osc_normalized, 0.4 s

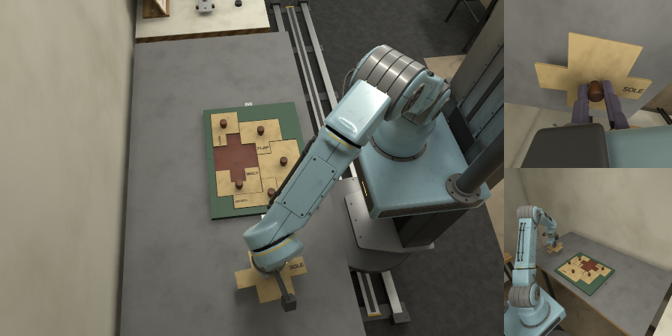R 498 366 81, 0 0 -100, -88 -48 -1, 20. Base. Camera 561 608 921, -6 -52 -85, -99 12 0

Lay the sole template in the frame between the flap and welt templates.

[0.068, -0.666, 0.037, -0.002, -0.008, 0.708, 0.74, 0.000, 0.000, 0.000]
